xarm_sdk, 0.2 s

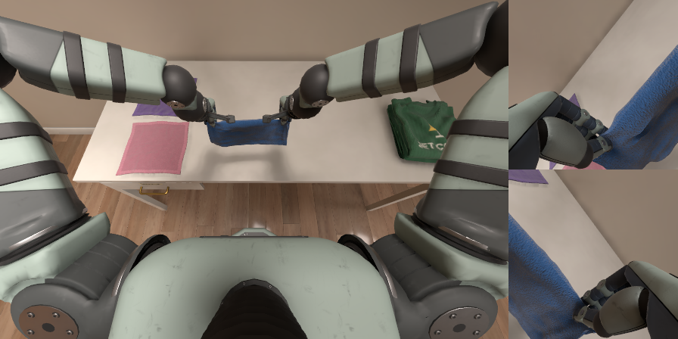R 503 -94 1067, 0 1 -100, 100 6 0, 0, tips 14 30 105, 18 42 105, 3 41 106, -11 38 102. L 493 133 1068, -1 1 -100, -100 -5 1, 0, tips 14 -31 104, 19 -43 106, 3 -40 106, -11 -38 102. Base. Head 0 66. Camera 112 0 1546, 41 0 -91, 0 -100 0
right.set_servo_cartesian([503.1, -94.2, 1067.2, 180.0, -0.6, 93.3])
right.set_gripper_position(0)
right.move_thumb(14.1, 29.6, 104.5)
right.move_index(18.1, 41.7, 105.4)
right.move_middle(3.2, 40.7, 106.1)
right.move_ring(-10.8, 37.8, 102.5)
left.set_servo_cartesian([493.3, 133.2, 1067.9, 179.4, 0.6, -87.1])
left.set_gripper_position(0)
left.move_thumb(13.7, -30.7, 103.9)
left.move_index(18.8, -43.3, 105.9)
left.move_middle(3.1, -40.4, 106.0)
left.move_ring(-10.8, -38.3, 102.4)
base.move(0.0, 0.0, 0.0)
head.move(-0.1, 65.9)

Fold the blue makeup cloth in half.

right.set_servo_cartesian([471.3, -94.1, 981.5, 180.0, -0.6, 93.3])
right.move_thumb(17.0, 63.4, 86.5)
right.move_index(15.0, 20.0, 93.8)
right.move_middle(4.5, 29.7, 99.5)
right.move_ring(-10.8, 37.7, 102.5)
left.set_servo_cartesian([460.5, 133.3, 982.2, 179.4, 0.7, -87.1])
left.move_thumb(16.9, -61.7, 87.7)
left.move_index(14.6, -20.9, 93.7)
left.move_middle(4.2, -29.5, 99.4)
left.move_ring(-10.8, -38.2, 102.3)
base.move(0.1, -0.2, 0.0)
